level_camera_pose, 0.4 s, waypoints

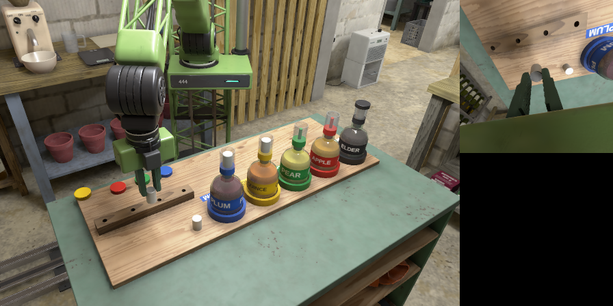R -162 517 581, 0 100 0, 84 0 54, 21. Base. Camera 638, 1 58 82, 100 -2 0
R460629395500600500584500554021 B500500500

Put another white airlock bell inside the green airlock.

R492616418500600500584500555000
